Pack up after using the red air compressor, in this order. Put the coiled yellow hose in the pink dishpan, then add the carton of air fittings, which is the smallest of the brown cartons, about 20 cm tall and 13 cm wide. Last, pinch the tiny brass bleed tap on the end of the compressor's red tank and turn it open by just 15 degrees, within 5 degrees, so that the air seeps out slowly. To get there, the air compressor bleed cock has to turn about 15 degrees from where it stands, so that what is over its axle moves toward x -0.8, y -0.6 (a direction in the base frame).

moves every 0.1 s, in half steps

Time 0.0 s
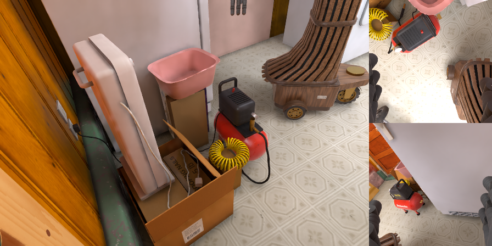C541 R555599709447524419428539558126t500425645i523574647m500574647r477574647e651556710 L552576512500600500522500597126t500576645i523426647m500426647r477426647e613505453

Lt500499500i500501500m500501500r500501500
L494504496503500501500t500491500i500509500m500509500r500509500
L484512491503500503500t500488500i500512500m500512500r500512500
L465526479506498504500t500489500i500511500m500511500r500511500
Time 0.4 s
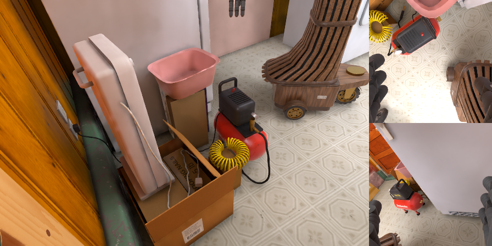C541 R555600709447524419428539558126t500425645i523574647m500574647r477574647e651556709 L549578511499600502522498597113t500567645i523436647m500436647r477436647e613504453

L447542466513498508500t500491500i500511500m500511500r500511500
L438550452517498511500t500493500i500511500m500511500r500511500
L437550442516496515500t500494500i500511500m500511500r500511500
L443550435517496517500t500494500i500504500m500504500r500504500
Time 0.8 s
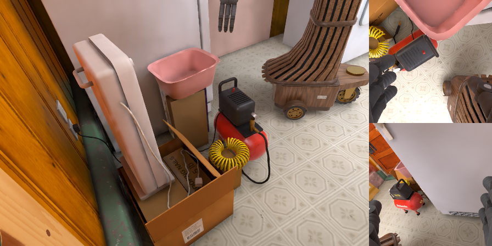C541 R555600709447524419428539558126t500425645i523574647m500574647r477574647e651556709 L535589500490598514521488597092t500559646i523448647m500448647r477448647e615509454

L447548428517496517500t500493500i500504500m500504500r500504500
L453546421517496517500t500496500i500500499m500500499r500500499
L460546417516494520500t500497500i500505500m500505500r500505500
L468542412512492521500t500499499i500501500m500501500r500501500
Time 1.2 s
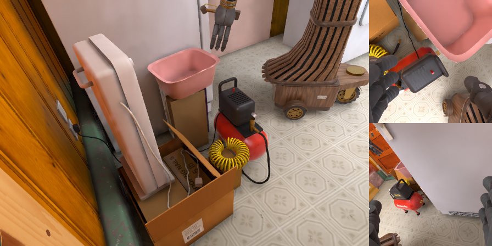C541 R555600709447524419428539558126t500425645i523574647m500574647r477574647e651556709 L525599482476593526519478596085t500554646i523451647m500451647r477451647e617511454

L476540409510492522500t500498499i500502500m500502500r500502500
L481536407509492520500t500488500i500505500m500505500r500505500
L487536405507490521500t500497500i500499500m500499500r500499500
L493532403506490521500
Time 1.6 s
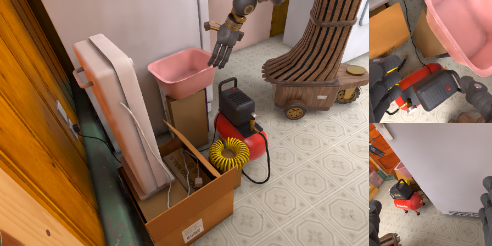C541 R555600709447524419428539558126t500425645i523574647m500574647r477574647e651556709 L521607461460586530516474595078t500548645i523453647m500453647r477453647e620517455

L499530403504490522500i500497500m500497500r500497500
L506526404502488523500
L511524405500486523500
L516522401497484522500
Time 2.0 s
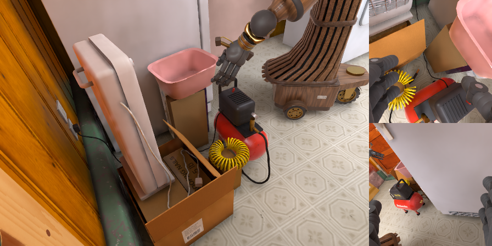C541 R555599709447524419428539558126t500425645i523574647m500574647r477574647e651556709 L522613439443577527511475596081t500550645i523451647m500451647r477451647e621524458

L521520403497484522500
L524516406497484522500
L527514410495482521500
L525510427496484518500
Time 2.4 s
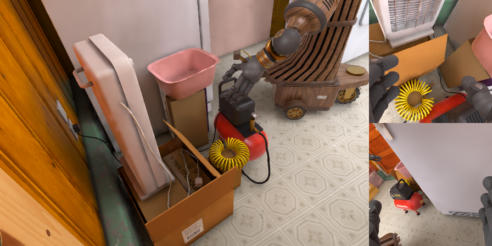C541 R555599709447524419428539558126t500425645i523574647m500574647r477574647e651556709 L527616418428567517502478598082t500550645i523451647m500451647r477451647e619531462

L519506453496490512500
L510504475496494506500
L503502490499498503500
hold
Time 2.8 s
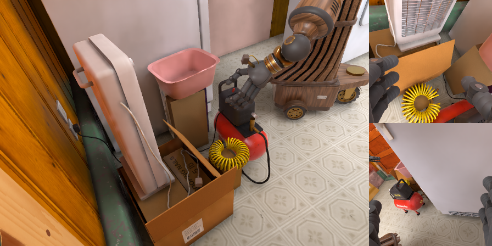C541 R555599709447524419428539558126t500425645i523574647m500574647r477574647e651556710 L529617414424564513500480598082t500550645i523451647m500451647r477451647e617534464

hold
hold
L500500500
R500506500e500508500 L500506500e504506499
R500516500e500516500 L501514502e506514498
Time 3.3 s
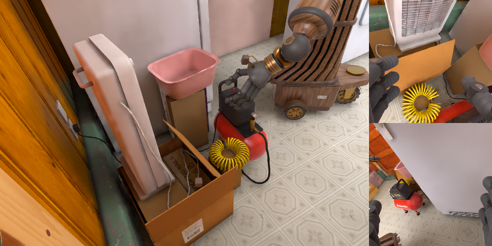C541 R555600709447524419428539558126t500425645i523574647m500574647r477574647e651557710 L529617414425564513500480598082t500550645i523451647m500451647r477451647e616535464

R500522500e502524499 L500522500e504522499
R500528500e503530501 L499528498e500530500
R500536500e503538501 L500536500e502536499
R500542500e500540500 L500542500e498542501
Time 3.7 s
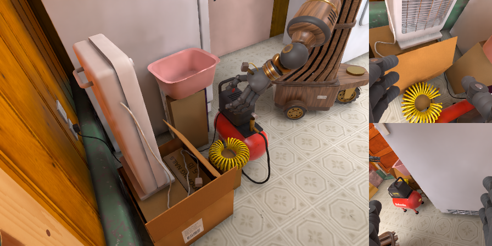C541 R555607709447524419428539558126t500425645i523574647m500574647r477574647e651564709 L529624414425564513500480598082t500550645i523451647m500451647r477451647e617541464

R500548500e497542497 L500548500e489548506
R500550500e495542498 L500550500e484550510
R500546500e497542499 L500548500e489546506
R500540500e500542500 L500542500e500542500
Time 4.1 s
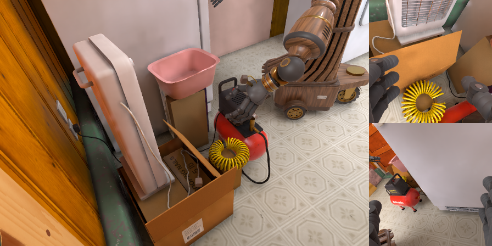C541 R555618709447524419428539558126t500425645i523574647m500574647r477574647e650573709 L529635414425564513500480598082t500550645i523451647m500451647r477451647e614552466

R502542499e500542500 L500542500e500542500
R503542501e500542500 L500542500e498542501
R500542500e500542500 L500542500e498542501
R500538500e501540502 L500538500e504540499
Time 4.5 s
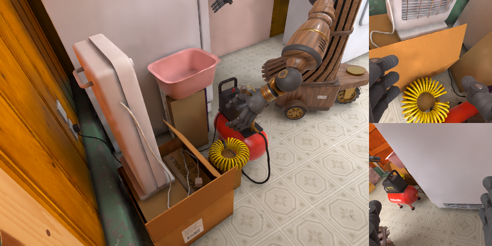C541 R555627709447524418428539558126t500425645i523574647m500574647r477574647e650583709 L529645414425564513500480598082t500550645i523451647m500451647r477451647e614562466

R500538500e500540500 L500538500e502540499
R500538500e500540500 L502538499e502540499
R500542500e497540499 L500542500e498542501
R500540500e500540500 L499540498e500540500
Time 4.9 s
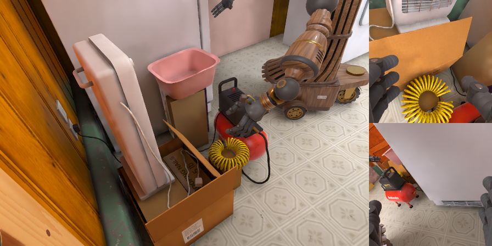C541 R555636709447524418428539558126t500425645i523574647m500574647r477574647e650592709 L529654414425564513500480598082t500550645i523451647m500451647r477451647e614571466

R500540500e500542500 L500542500e498542501
R500540500e500540500 L500538500e502540499
R500538500e500540500 L500538500e504538499
R500540500e500540500 L499540498e500540500
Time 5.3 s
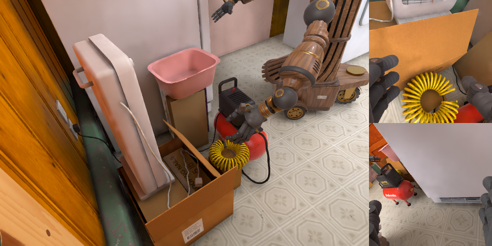C541 R555645709447524418428539558126t500425645i523574647m500574647r477574647e650601709 L529663414425564513500480598082t500550645i523451647m500451647r477451647e614580466

R502544499e500542500 L500544500e498544501
R500540500e503542501 L500540500e504540499
R500538500e503540501 L500538500e504540499
R501540502e500540500 L500540500e500540500
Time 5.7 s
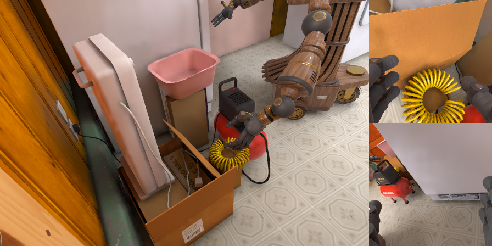C541 R555655709447524419428539558126t500425645i523574647m500574647r477574647e650610709 L529672414425564513500480598082t500550645i523451647m500451647r477451647e614589466

R500542500e500540500 L500542500e500542500
R500542500e500542500 L500544500e498542501
R500540500e500542500 L500540500e502542499
R500540500e500542500 L500540500e504540499
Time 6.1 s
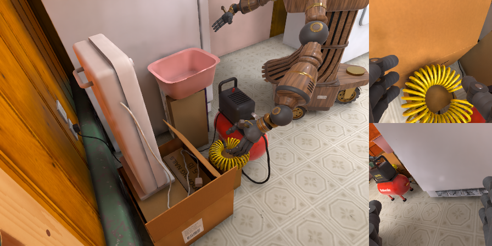C541 R555664709447524418428539558126t500425645i523574647m500574647r477574647e650620709 L529682414425564513500480598082t500550645i523451647m500451647r477451647e614599466

R500542500e500542500 L502542499e500542500
R500542500e500542500 L502544499e498542501
R500542500e500542500 L500542500e500542500
R500540500e500542500 L500540500e502540499
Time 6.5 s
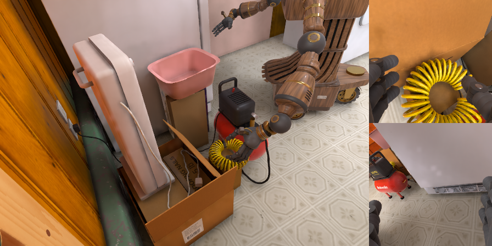C541 R555674709447524419428539558126t500425645i523574647m500574647r477574647e650629709 L529691414425564513500480598082t500550645i523451647m500451647r477451647e614608466

R500538500e503540501 L500536500e505538496
R502532499e505540502 L500530500e514532491
R502524499e508534504 L500524500e517526489
R500516500e505522502 L500516500e509518495
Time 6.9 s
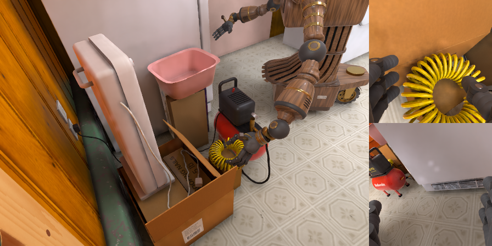C541 R555681709447524418428539558126t500425645i523574647m500574647r477574647e651638709 L529698414425564513500480598082t500550645i523451647m500451647r477451647e617615464

R500508500e500510500 L500508500e500510500
hold
hold
R500504500 L500504500
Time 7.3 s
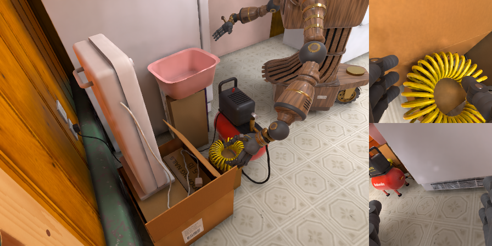C541 R555682709447524419428539558126t500425645i523574647m500574647r477574647e651639710 L529699414425564513500480598082t500550645i523451647m500451647r477451647e617616464

R500516500e498516501 L500516500e500516500
R500532500e500534500 L500532500e504532499
R500544500e497544499 L500546500e497546503
R500550500e495544498 L499550498e484550510
